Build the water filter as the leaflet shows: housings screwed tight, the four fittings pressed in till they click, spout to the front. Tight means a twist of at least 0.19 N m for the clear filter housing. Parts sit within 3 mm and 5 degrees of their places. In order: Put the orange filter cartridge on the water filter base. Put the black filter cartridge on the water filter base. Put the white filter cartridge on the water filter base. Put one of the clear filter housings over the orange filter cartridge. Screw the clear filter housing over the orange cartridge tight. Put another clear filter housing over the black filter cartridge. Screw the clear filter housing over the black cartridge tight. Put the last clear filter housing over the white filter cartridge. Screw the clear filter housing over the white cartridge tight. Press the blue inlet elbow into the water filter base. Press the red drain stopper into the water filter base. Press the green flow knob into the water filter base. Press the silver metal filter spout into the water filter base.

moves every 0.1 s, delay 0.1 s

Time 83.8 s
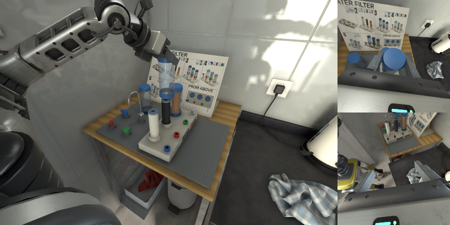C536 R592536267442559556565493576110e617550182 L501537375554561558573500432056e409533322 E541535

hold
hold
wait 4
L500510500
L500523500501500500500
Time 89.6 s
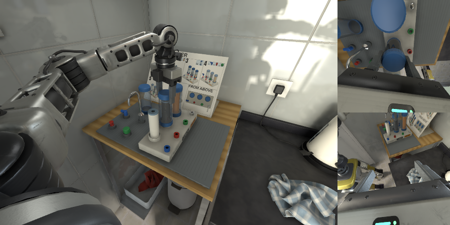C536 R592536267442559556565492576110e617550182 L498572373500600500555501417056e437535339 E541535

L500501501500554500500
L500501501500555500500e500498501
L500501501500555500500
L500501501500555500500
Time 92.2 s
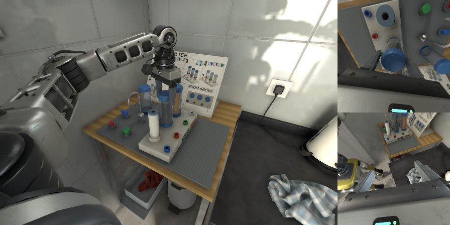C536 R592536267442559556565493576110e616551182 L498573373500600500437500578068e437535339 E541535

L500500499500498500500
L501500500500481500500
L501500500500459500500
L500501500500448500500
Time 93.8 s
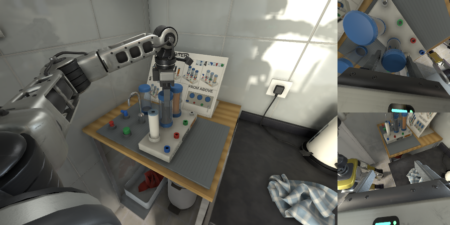C536 R592536267442559556565493576110e616551182 L498573373500600500531500405068e437536339 E541535

L500500500500444500500
L500500500500445500500
L500500500500445500500
L500500500500445500500e498497500
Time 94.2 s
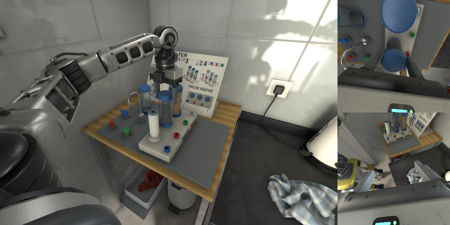C536 R592536267442559556565493576110e616551182 L498573373500600500595500469068e437537339 E541535

L500500500500445500500
L500499500501445500500
L500500500500444500500
L500500500500444500500
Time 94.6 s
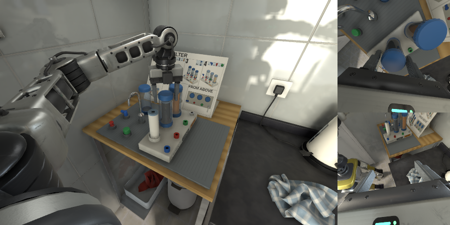C536 R592536267442559556565493576110e616551182 L498573373500600500592500540068e437536339 E541535

L500500500500445500500
L500500500500445500500
L500500500500445500500
L500500500500445500500
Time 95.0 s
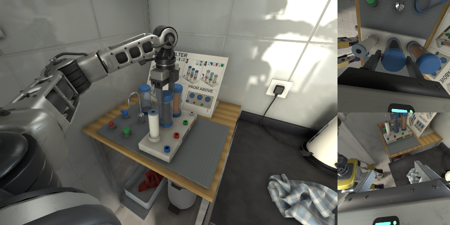C536 R592536267442559556565493576110e616551182 L498573373500600500533500594068e437537339 E541535

L500500500500446500500
L500500500500463500500
L500500500500485500500
hold
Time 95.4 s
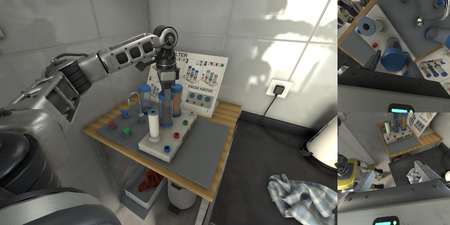C536 R592536267442559556565493576110e616551182 L498573373500600500480499598068e437537339 E541535

L500500500500500500483
hold
hold
hold
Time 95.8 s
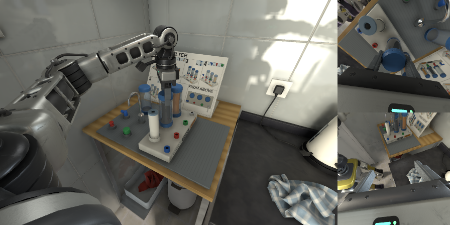C536 R592536267442559556565493576110e616551182 L498573373500600500480500598056e437537339 E541535

L500500500500502500500
L500501501500519500500e499497500
L500501500500541500500
L500501501500552500500
L500501501500555500500
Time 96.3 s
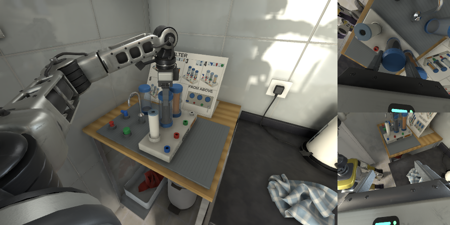C536 R592536267442559556565492576110e616551182 L498573373500600500519500598056e437537339 E541535

L500501501500555500500
L500501501500555500500
L500501501500555500500
L500501501500555500500
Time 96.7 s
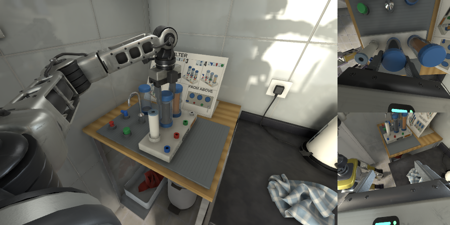C536 R592536267442559556565492576110e616551182 L498573373500600500585500552056e437537339 E541535

L500501501500555500500
L500501501500556500500e500496501
L500501501500556500500
L500501501500555500500
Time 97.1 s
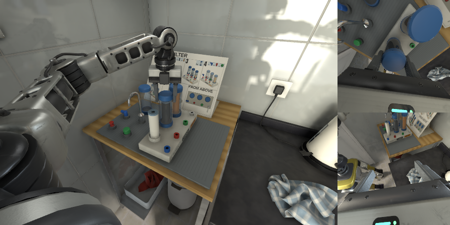C536 R592536267442559556565492576110e616551182 L498573373500600500596500472056e437536339 E541535

L501501501500555500500
L501501501500555500500
L501501501500555500500
L501501501500555500500
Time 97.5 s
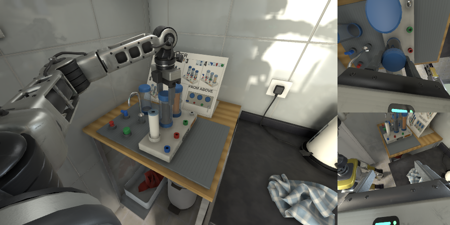C536 R592536267442559556565492576110e617551182 L498573373500600500545500411056e437536339 E541535

L501501501501556500500
L501501501501556500500
L501501501501555500500
L501501501501555500500
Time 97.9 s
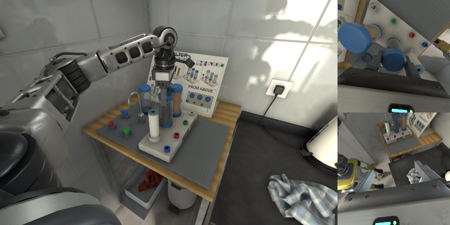C536 R592536267442559556565492576110e616551182 L498573373500600500465500406056e437536339 E541535

L501501501501556500500e499497500
L501501500500556500500
L501501500500555500500
L501501500500555500500
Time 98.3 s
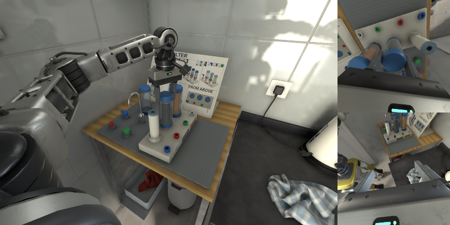C536 R592537267442559556565492576110e616551182 L498574373500600500407500463056e437536339 E541535

L501501500500556500500
L501501500500556500500
L500501500500555500500
L500501500500554500500
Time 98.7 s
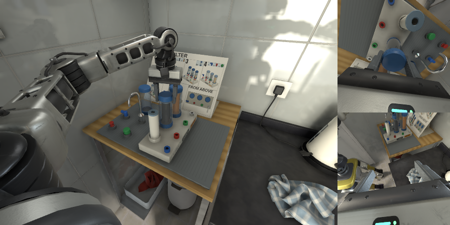C536 R592537267442559556565492576110e616551182 L498574373499600500410499543056e437536339 E541535

L500501500500537500500
L500501500500515500500
hold
hold
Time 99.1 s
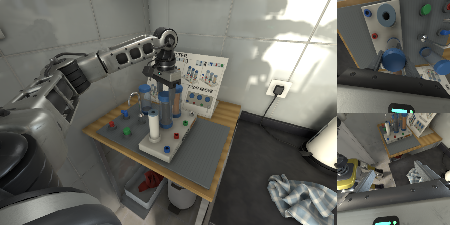C536 R592537267442559556565492576110e616551182 L498574373500600500437500577056e437537339 E541535

L500500500500500500512
hold
hold
hold
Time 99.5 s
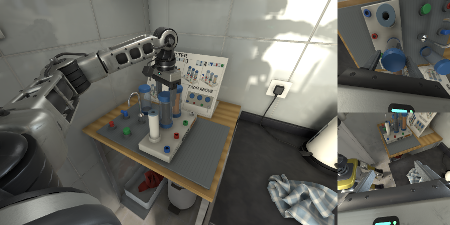C536 R592537267442559556565493576110e616551182 L498574373500600500437500577068e437537339 E541535

L500500500500491500500
L500500501500470500500
L500500501500452500500e499498500
L500500500500446500500
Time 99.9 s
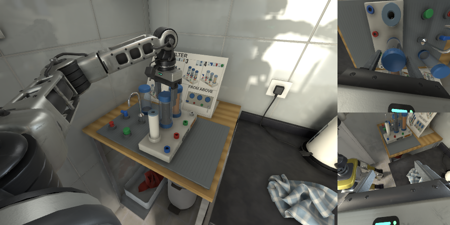C536 R592537267442559556565493576110e616551182 L498574373499600500417499555068e437536339 E541535

L500500500500445500500
L500500500500445499500
L500500500500445499500
L500500500500445500500
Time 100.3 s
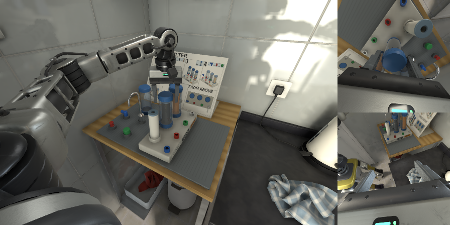C536 R592537267442559556565493576110e616551182 L498574373500600500403500477068e437537339 E541535

L500500500500444500500
L500500500500444500500e499498500
L500500500500445500500
L500500500500445500500
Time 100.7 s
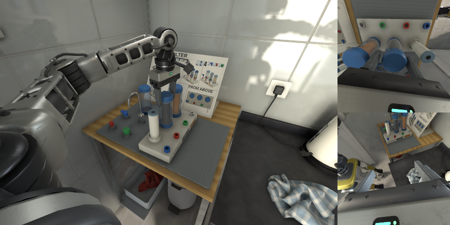C536 R592537267442559556565493576110e616551182 L498574373500600500452500412068e437536339 E541535

L500500500500445500500
L500500500500445500500
L500500500500445500500
L500500500500445500500
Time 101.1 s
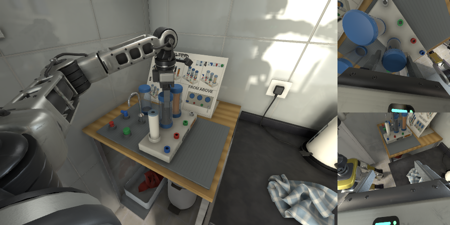C536 R592537267442559556565493576110e616551182 L498574373500600500532500405068e437537339 E541535

L500500500500445500500
L500500499500445500500e499498500
L500500500500445500500
L500500500500445500500
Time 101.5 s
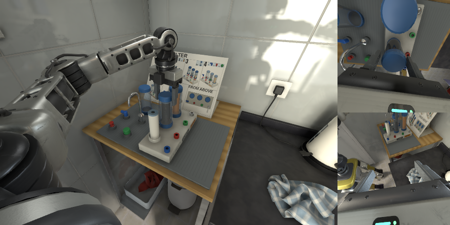C536 R592537267442559556565493576110e616551182 L498574373500600500591500459068e437537339 E541535

L500501500500445500500
L500500500500445500500
L500500500500444500500
L500500500500444500500
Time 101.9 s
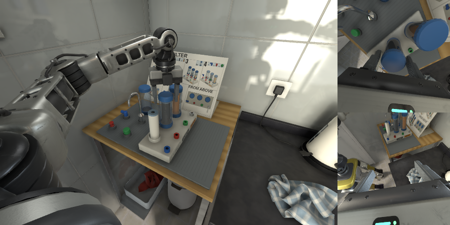C536 R592537267442559556565493576110e616551182 L498574373500600500592500539068e437537339 E541535

L500500500500445500500e499498500
L500500500500445500500
L500500500500445500500
L500500500500445500500
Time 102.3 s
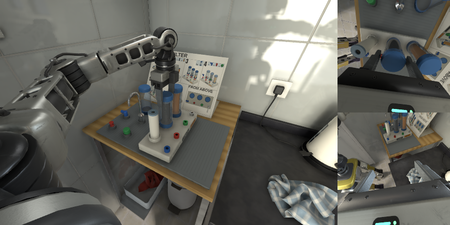C536 R592537267442559556565493576110e616551182 L498574373500600500533500594068e437537339 E541535

L500500500500453500500
L500500500500475500500
L500500500500493500500
hold
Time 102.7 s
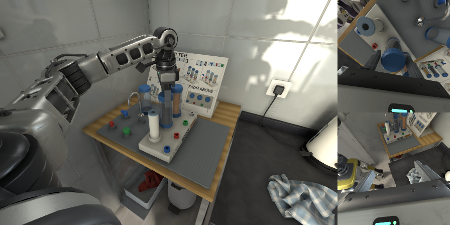C536 R592537267442559556565493576110e616551182 L498574373500600500480500598068e437537339 E541535

L500500500500500500483
hold
hold
hold
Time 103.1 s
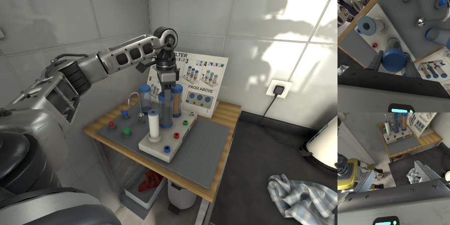C536 R592537267442559556565492576110e616551182 L498574373500600500480500598056e437537339 E541535

L500500500500509500500
L500500500500530500500
L500500500500547500500
L500500501500554500500
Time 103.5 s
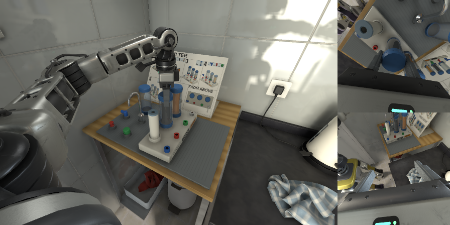C536 R592537267442559556565493576110e616551182 L498574373500600500510500600056e437537339 E541535

L500500501500555500500
L500500501500555500500e499497500
L500500501500555500500
L500500501500556500500
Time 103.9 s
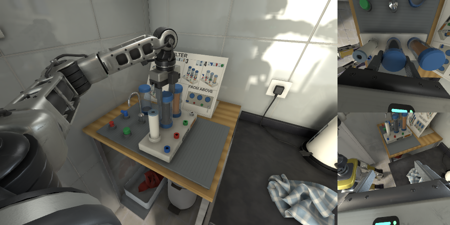C536 R592536267442559556565492576110e616551182 L498574373500600500579500561056e437537339 E541535

L500500501500556500500
L500500501500555500500
L500500501500555500500
L500500501500555500500
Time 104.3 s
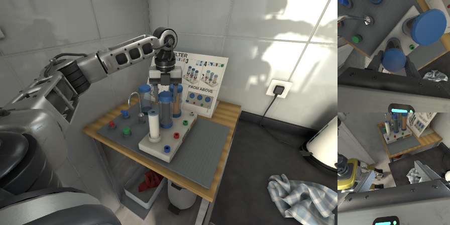C536 R592536267442559556565492576110e616551182 L498574373500600500596500472056e437537339 E541535

L500500501500555500500
L501500501500555500500
L501500501500555500500e501497501
L501500501500556500500
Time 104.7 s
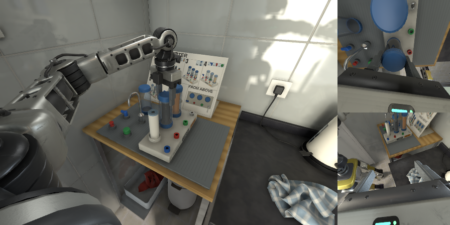C536 R592536267442559556565492576110e617551182 L498574373500600500554500416056e437537339 E541535

L501500501500556500500
L501500501501555500500
L501500501501555500500
L501500501500556500500
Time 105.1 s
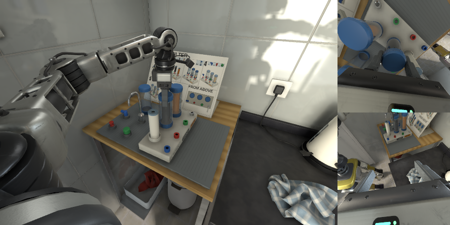C536 R592536267442559556565493576110e616551182 L498574373500600500474500403056e437536339 E541535

L501500501500556500500
L501500500500555500500
L501500500500555500500e499497500
L501500500500555500500
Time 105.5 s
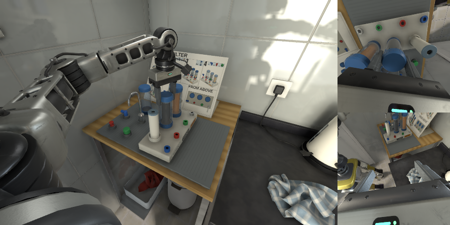C536 R592536267442559556565493576110e616551182 L498574373500600500411500454056e437536339 E541535

L501500500500556500500
L501500500500556500500
L500500500500555500500
L500500500500555500500
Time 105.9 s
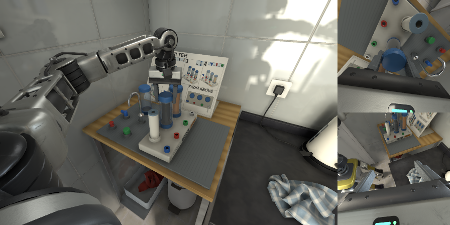C536 R592536267442559556565492576110e616551182 L498575373500600500406500534056e437536339 E541535

L500500500500547500500
L500500500500526500500
hold
hold
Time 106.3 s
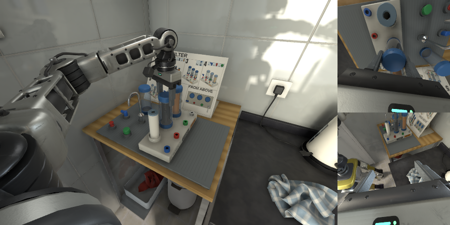C536 R592536267442559556565493576110e616551182 L498575373500600500437500577056e437536339 E541535

L500500500500500500512
hold
hold
hold
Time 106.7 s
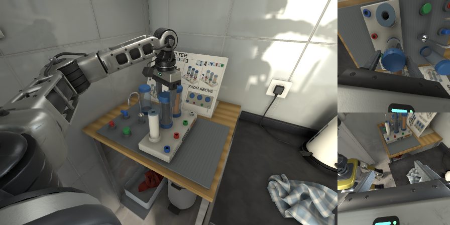C536 R592536267442559556565493576110e616551182 L498575373500600500437500578068e437536339 E541535

L500500500500498500500
L500500500500481500500
L500500500500460500500
L500500500500448500500
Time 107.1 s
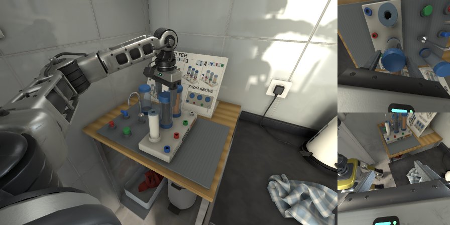C536 R592536267442559556565493576110e616551182 L498575373500600500423500564068e437537339 E541535

L500500500500445500500e498498500
L500500500500445500500
L500500500500445500500
L500500500500444499500
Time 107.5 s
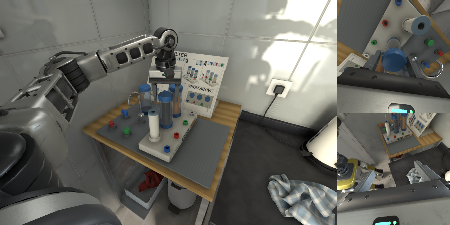C536 R592536267442559556565493576110e616551182 L498574373499600500401500487068e437536339 E541535

L500500500500444500500
L500500500500445500500
L500500500500445500500
L500500500500445500500
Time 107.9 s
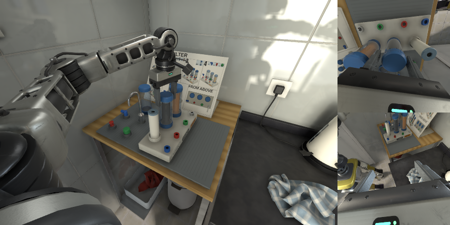C536 R592536267442559556565493576110e616551182 L498574373500600500442500418068e437537339 E541535

L500500500500445500500e499498500
L500500500500445500500
L500500500500445500500
L500501500500445500500
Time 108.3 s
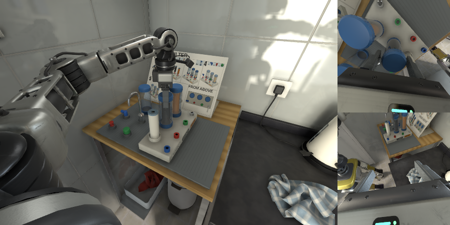C536 R592536267442559556565493576110e616551182 L498574373500600500521500402068e437536339 E541535

L500500500500445500500
L500500500500444500500
L500500500500444500500
L500500500500445500500e500496501
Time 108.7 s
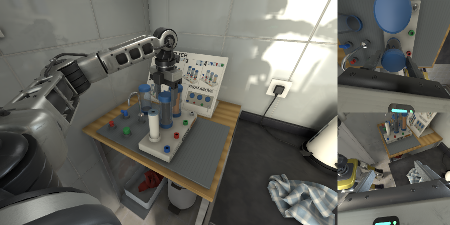C536 R592536267442559556565493576110e616551182 L498574373500600500587500450068e437537339 E541535

L500500500500445500500
L500500500500445500500
L500500500500445500500
L500500500500445500500
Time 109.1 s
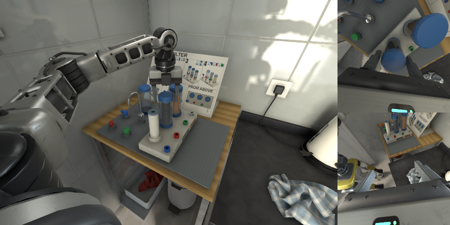C536 R592536267442559556565493576110e616551182 L498574373500600500596500529068e437536339 E541535

L500500500500445500500
L500500500500445500500
L500500500500445500500
L500500500499445500500
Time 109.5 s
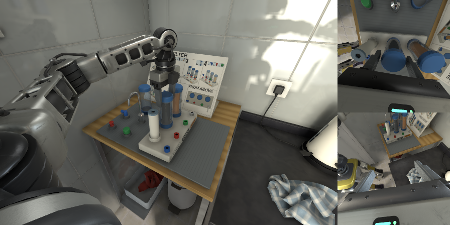C536 R592536267442559556565493576110e616551182 L498574373500600501534499594068e437537339 E541535

L500500500499446500500
L500500500500463500500
L500500500500485500500
hold
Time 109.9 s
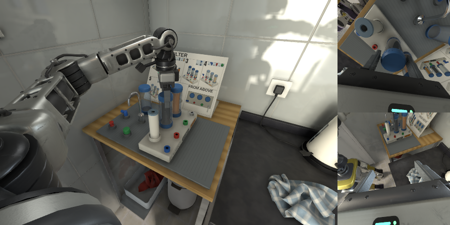C536 R592536267442559556565493576110e616551182 L498574373500600500481500598068e437537339 E541535

L500500500500500500483
hold
hold
hold
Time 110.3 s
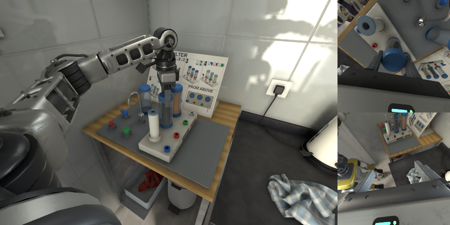C536 R592536267442559556565493576110e616551182 L498574373500600500480500598056e437537339 E541535

L500500500500502500500
L500500500500518500500
L500500500500538500500
L500500501500549500500
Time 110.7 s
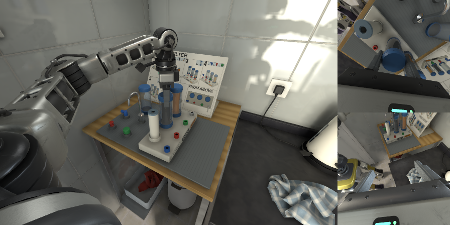C536 R592536267442559556565493576110e616551182 L498574373500600500508500600056e437537339 E541535

L500500501500551500500e499496500
L500500501500551500500
L500500501500551500500
L500500501500552500500
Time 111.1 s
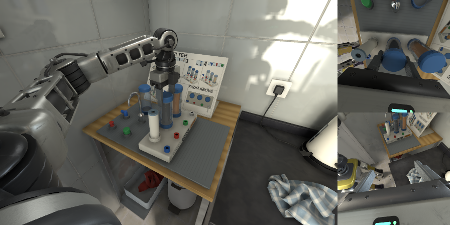C536 R592536267442559556565492576110e616551182 L498575373500600500581500559056e437537339 E541535

L500500501500552500500
L500500501500552500500
L500500501500552500500
L500500501500551500500
